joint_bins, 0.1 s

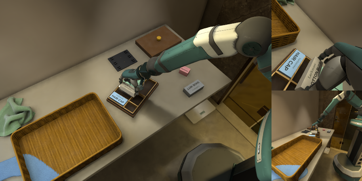R joints 0 52 90 1 12, 719 24 912, 2 12 -99, 99 -16 0, 59, tips 15 -4 125, 15 96 125, 6 44 66. Torso joints 706. Base. Camera 433 478 1704, 26 -48 -84, -88 -48 0

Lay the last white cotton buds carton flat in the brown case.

127 133 120 131 126 116 128 128 128 128 128 128 128 128 128 128 128 128 128
